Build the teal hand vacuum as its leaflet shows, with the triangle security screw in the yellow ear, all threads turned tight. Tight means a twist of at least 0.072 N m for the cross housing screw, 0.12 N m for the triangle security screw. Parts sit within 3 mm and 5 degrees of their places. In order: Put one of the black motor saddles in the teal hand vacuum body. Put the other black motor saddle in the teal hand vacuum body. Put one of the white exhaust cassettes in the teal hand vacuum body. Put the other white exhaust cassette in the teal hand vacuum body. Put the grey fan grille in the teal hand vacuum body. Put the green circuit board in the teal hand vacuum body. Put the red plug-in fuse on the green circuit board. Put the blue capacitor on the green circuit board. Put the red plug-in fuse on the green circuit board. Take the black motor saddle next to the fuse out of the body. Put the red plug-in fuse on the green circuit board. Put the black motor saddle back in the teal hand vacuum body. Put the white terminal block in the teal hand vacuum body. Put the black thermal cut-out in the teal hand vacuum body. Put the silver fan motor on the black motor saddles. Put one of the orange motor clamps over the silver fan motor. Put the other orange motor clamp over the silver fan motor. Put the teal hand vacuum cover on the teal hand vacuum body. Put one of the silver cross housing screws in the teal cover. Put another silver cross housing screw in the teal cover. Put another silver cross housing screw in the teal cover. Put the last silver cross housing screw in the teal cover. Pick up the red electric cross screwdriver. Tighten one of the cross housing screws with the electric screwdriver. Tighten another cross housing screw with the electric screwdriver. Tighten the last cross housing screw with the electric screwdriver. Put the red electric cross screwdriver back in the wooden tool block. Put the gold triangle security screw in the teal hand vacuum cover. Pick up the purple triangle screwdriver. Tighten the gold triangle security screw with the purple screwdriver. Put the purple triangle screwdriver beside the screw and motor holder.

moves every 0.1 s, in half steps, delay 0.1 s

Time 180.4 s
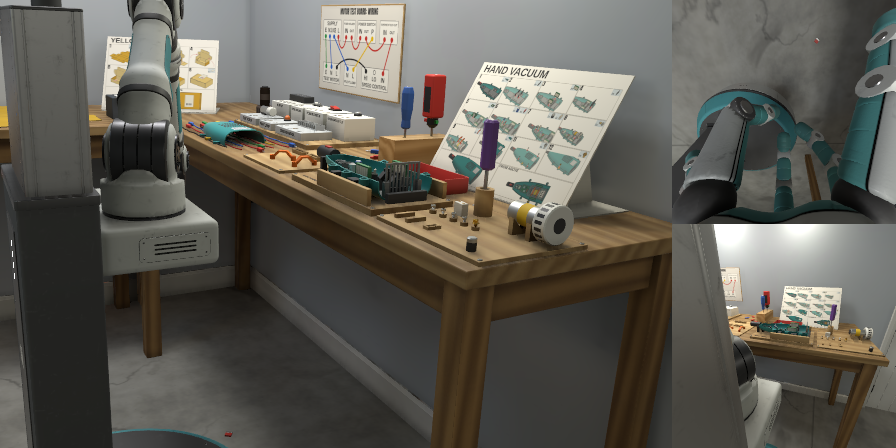C516 R404646666500600499590500456028t500478646i613464629m513518647r487518647l387464629e409495616

hold
hold
R499502497
R499508497e499510502
R501514498e500518500
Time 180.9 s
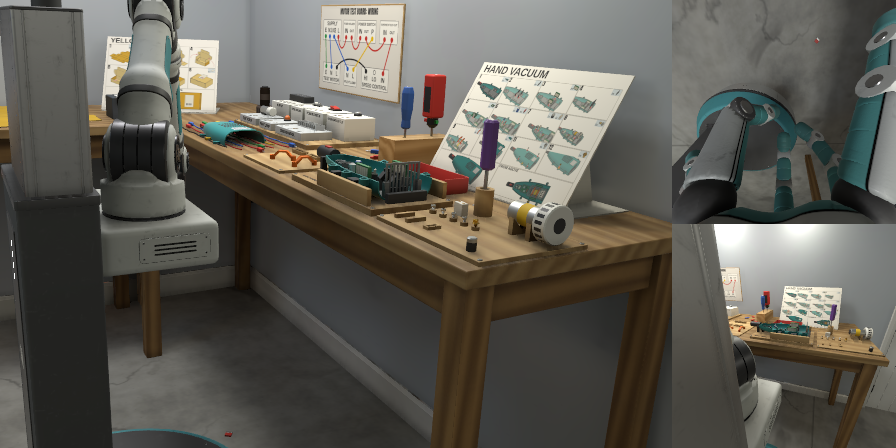C516 R403647666500600499590500456028t500478646i613464629m513518647r487518647l387464629e409496616

R501520498e500524500
R500526500e499530502
R500534500e499536502
R501540498e499542502
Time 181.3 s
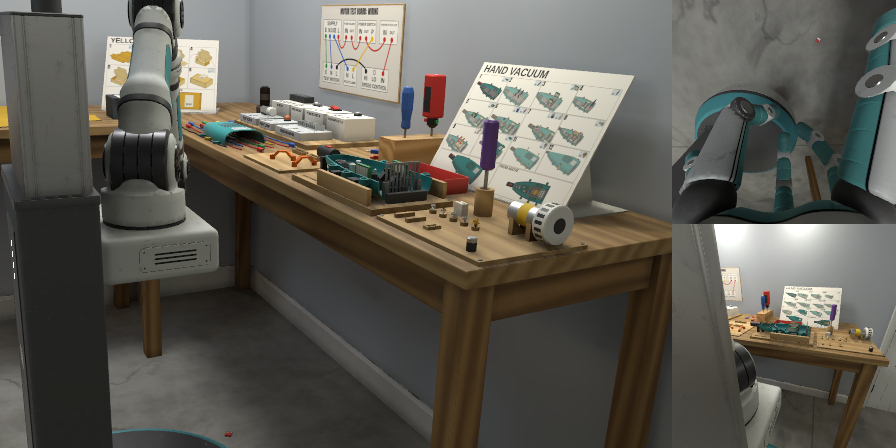C516 R404652666500600499590500456028t500478646i613464629m513518647r487518647l387464629e409502616

R501546498e500546504
R501550498e499550509
R500546500e499548506
R498542499e498544503
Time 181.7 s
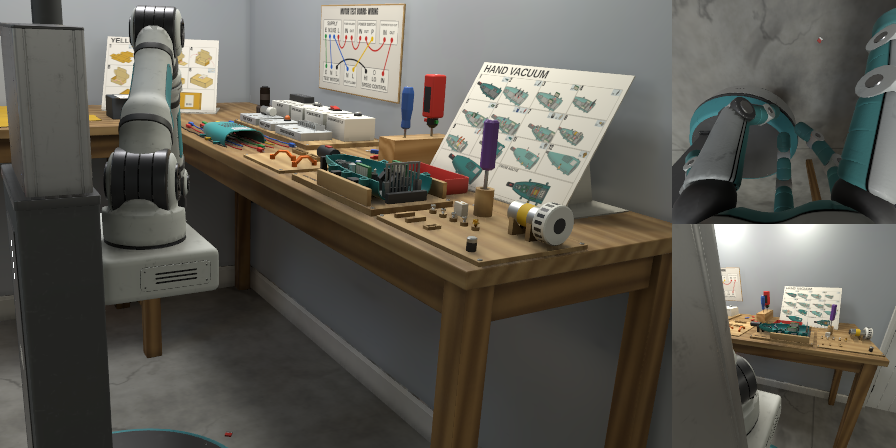C516 R404663666500600499590499456028t500478646i613464629m513518647r487518647l387464629e409512617

R498538499e500540500
R501540498e499542502
R501538498e500542500
R501538498e500542500
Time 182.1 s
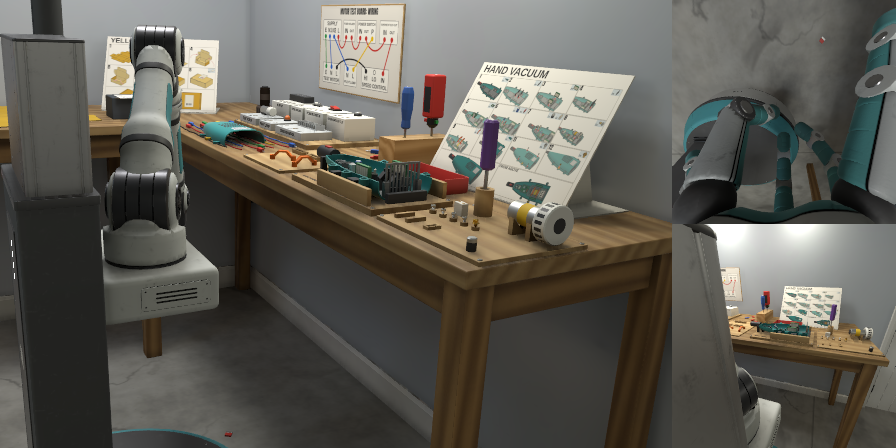C516 R404672666500600499590500456028t500478646i613464629m513518647r487518647l387464629e409521617

R500540500e499542502
R500540500e499542502
R498540499e499542502
R499538497e500542500
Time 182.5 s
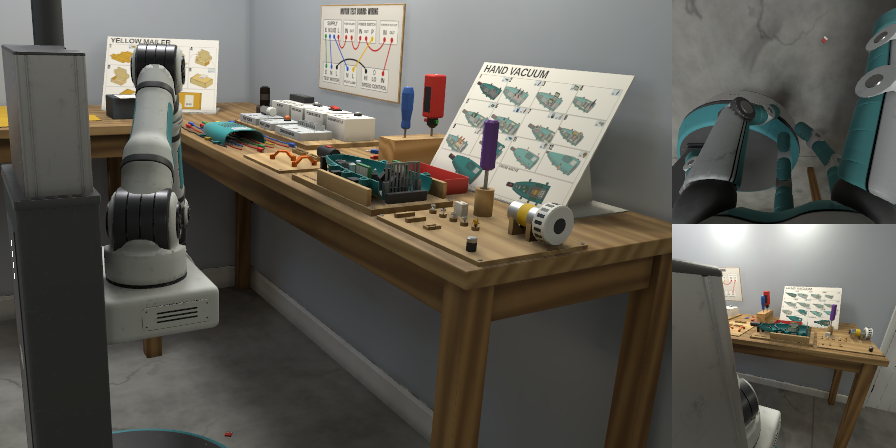C516 R404681666500600499590500456028t500478646i613464629m513518647r487518647l387464629e409530617

R501542498e499544502
R501540498e499544502
R500538500e500542500
R500540500e499544502
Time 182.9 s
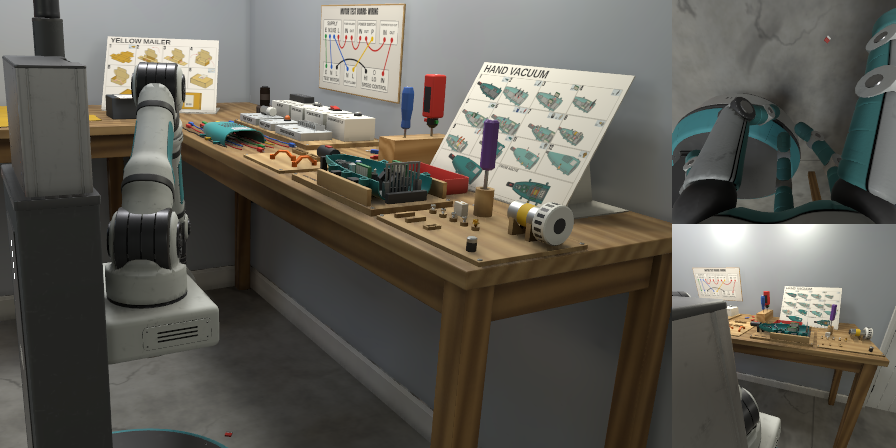C516 R404690666500600499590500456028t500478646i613464629m513518647r487518647l387464629e409539617

R500540500e499544502
R501538498e500542500
R501540498e499542502
R501540498e499542502
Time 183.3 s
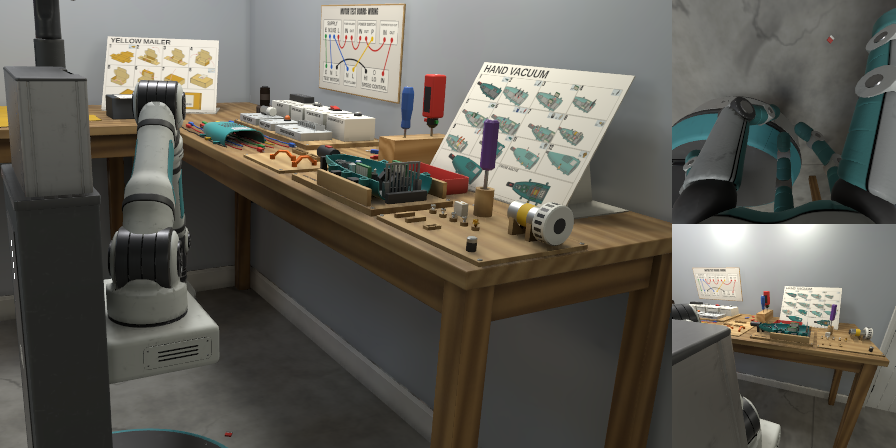C516 R404699666500600499590500456028t500478646i613464629m513518647r487518647l387464629e409548617

R500538500e500542500
R500540500e500542500
R498542499e499544502
R498542499e499544502
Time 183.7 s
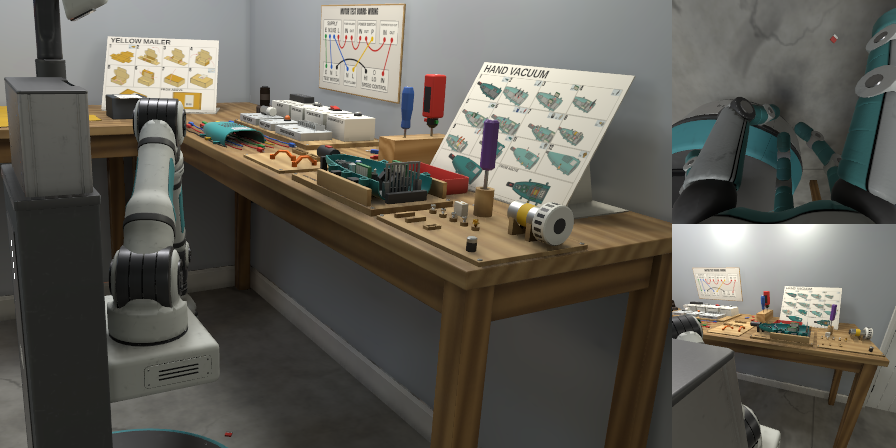C516 R404709666500600499590500456028t500478646i613464629m513518647r487518647l387464629e409558617

R501540498e499544502
R501540498e500542500
R500540500e499544502
R500540500e500542500
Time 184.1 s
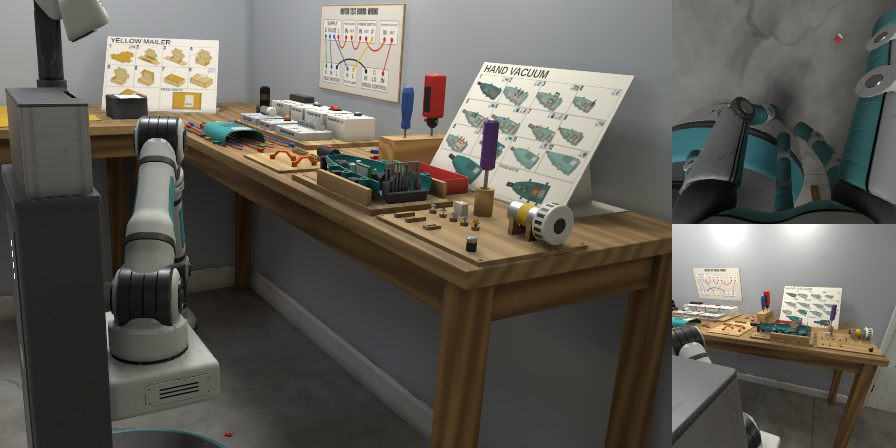C516 R404718665500600499590500456028t500478646i613464629m513518647r487518647l387464629e409567617

R500542500e499544502
R501540498e500542500
R500538500e500542500
R500538500e500542500
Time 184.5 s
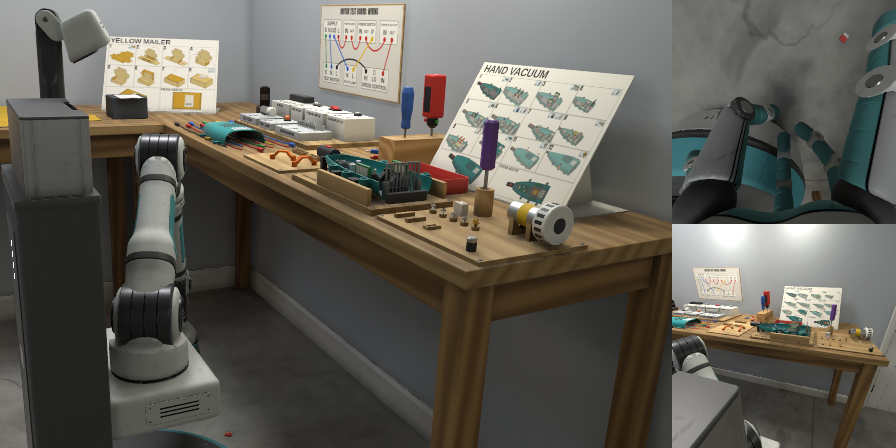C516 R404727666500600499590500456028t500478646i613464629m513518647r487518647l387464629e409576617

R500540500e499542502
R501536498e500540500
R500530500e500536496
R500524500e501530494
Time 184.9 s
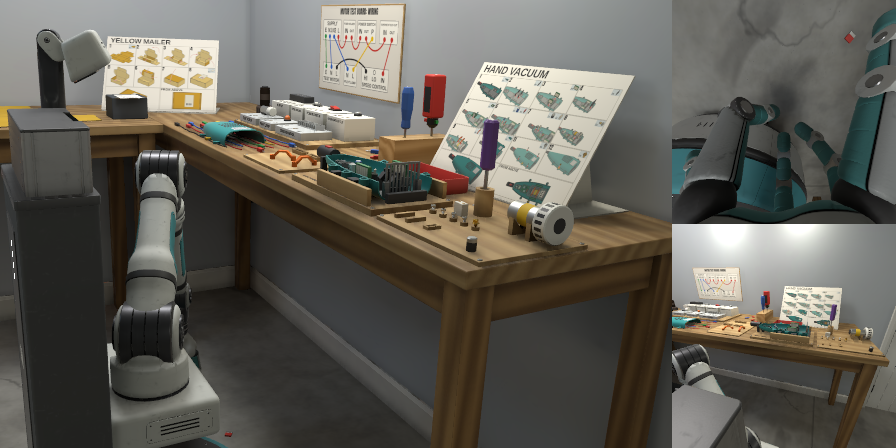C516 R404735666500600499590500456028t500478646i613464629m513518647r487518647l387464629e409584616

R498518499e499522497
R499510497e499512502
R501504498
hold
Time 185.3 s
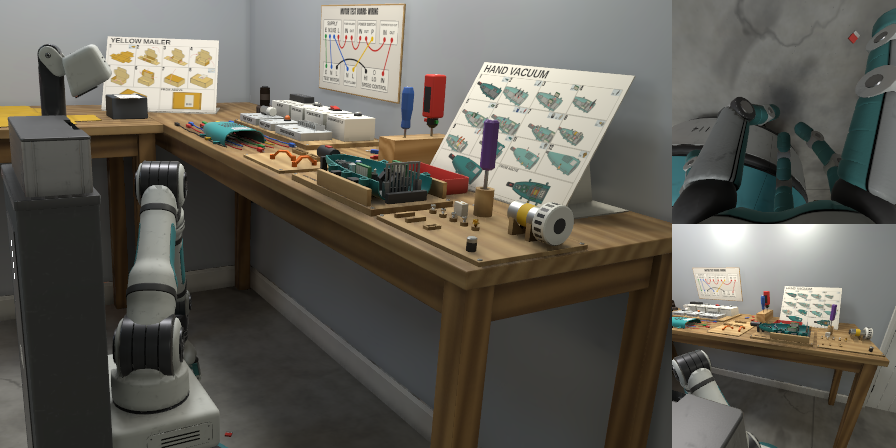C516 R404739665500600499590500456028t500478646i613464629m513518647r487518647l387464629e409587616

hold
hold
R509512512
R518524528
R526536542
